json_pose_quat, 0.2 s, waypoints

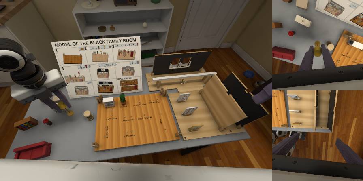R 330 -410 287, 0 0 -100, 5 -100 0, 128. L 357 311 138, 0 0 -100, 62 -79 0, 26. Base. Head 2 54. Camera 143 3 564, 59 2 -81, 3 -100 0
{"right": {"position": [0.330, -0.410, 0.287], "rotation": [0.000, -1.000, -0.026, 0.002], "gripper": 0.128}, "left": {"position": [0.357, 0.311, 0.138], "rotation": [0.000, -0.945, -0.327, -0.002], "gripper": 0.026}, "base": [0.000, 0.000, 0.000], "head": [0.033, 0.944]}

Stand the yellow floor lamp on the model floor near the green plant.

{"left": {"position": [0.347, 0.256, 0.140], "rotation": [-0.001, -0.945, -0.326, 0.001], "gripper": 0.022}}
